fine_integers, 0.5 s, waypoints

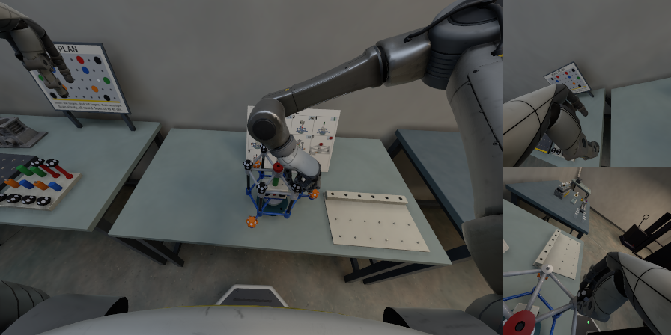R 436 -126 1051, 0 0 -100, -34 -94 0, 23, tips 15 28 134, 26 66 135, 7 70 135, -11 46 60. L 503 418 1312, 0 0 -100, -87 -49 0, 35, tips 13 -16 134, 16 -87 136, 7 -47 80, -11 -43 71. Base. Camera 132 5 1486, 64 2 -77, 3 -100 0
43603,-12615,105085,30927,-5463,7,2323,1494,2848,13405,2594,6567,13536,686,7014,13546,-1088,4625,6010,50275,41847,131165,-27132,15819,-19,3483,1287,-1561,13368,1579,-8655,13552,685,-4672,7983,-1106,-4337,7102,0,0,0

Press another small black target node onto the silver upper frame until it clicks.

43436,-12683,103772,30948,-5533,-14,904,1584,4238,13004,2450,5879,13336,644,6373,13343,-1085,4612,6039,50285,41843,131163,-27130,15817,-16,3430,1260,-1631,13340,1628,-8705,13552,687,-4679,7967,-1106,-4357,7068,-4,17,1
